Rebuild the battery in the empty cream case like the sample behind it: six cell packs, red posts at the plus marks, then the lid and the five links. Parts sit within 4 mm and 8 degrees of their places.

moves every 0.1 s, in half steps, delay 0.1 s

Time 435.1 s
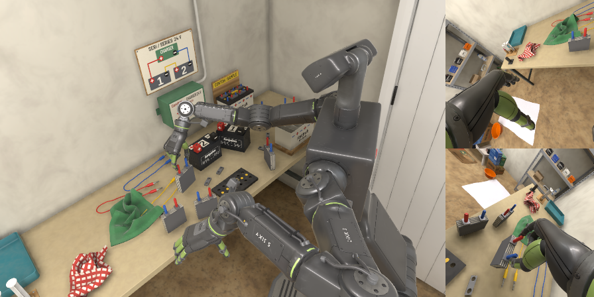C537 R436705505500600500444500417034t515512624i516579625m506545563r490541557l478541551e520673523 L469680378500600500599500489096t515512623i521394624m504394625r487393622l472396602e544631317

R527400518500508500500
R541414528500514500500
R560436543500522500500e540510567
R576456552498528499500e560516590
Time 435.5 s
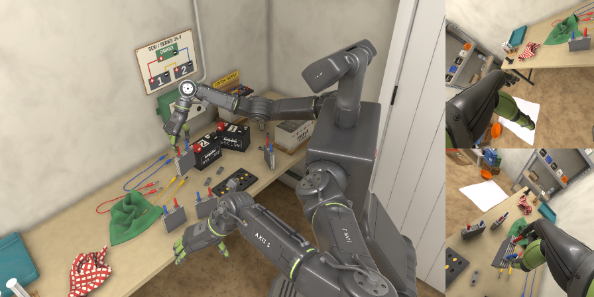C537 R441685508500600501439500421034t515512624i516579625m506545563r490543556l478542551e521668528 L469680378500600500599500489096t515512623i521394624m504394625r487393622l472396602e544631317

R590476560498532499500e575528591
R599486564498536499500e581540578
R604494568498538499500e586540569
R607498570498538499500e595536563
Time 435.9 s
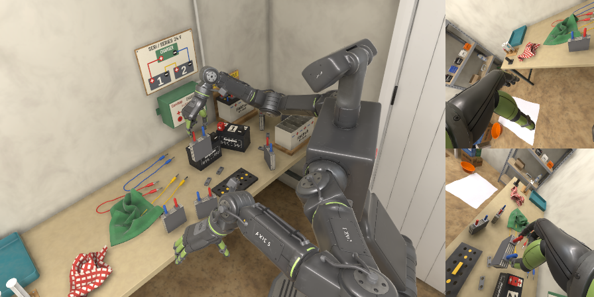C537 R459679521499600500422500438035t515512624i516579625m506545563r490543556l478542551e536675547 L469680378500600500599500489096t515512623i521394624m504394625r487393622l472396602e544631317

R606498572500540500500
R607498575501540498500
R607498575500540497500
R608498573498540499500
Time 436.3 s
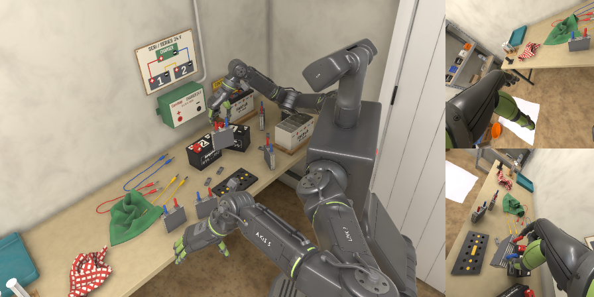C537 R482680536499600500407499463034t515512624i516579625m506545563r490543556l478542551e558682560 L469680378500600500599500489096t515512623i521394624m504394625r487393622l472396602e544631317

R608498573500540500500
R608498573500540500500
R608498573500540497500e630486517
R606498572500540497500e626484505
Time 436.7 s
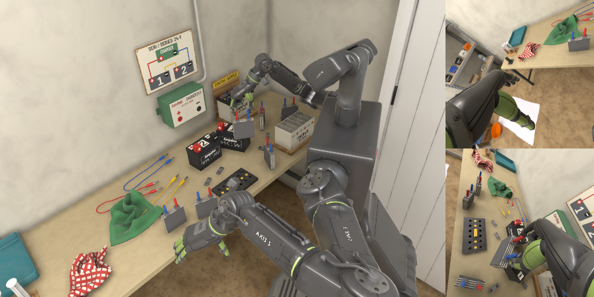C537 R505681551499600500400499492035t515512624i516579625m506545563r490543556l478542551e585682567 L469680378500600500599500489096t515512623i521394624m504394625r487393622l472396602e544631317

R603498569501538498500e612496491
R598496566501536498500e584520478
R599498569501538498500e570532470
R602498571500540497500e567528467
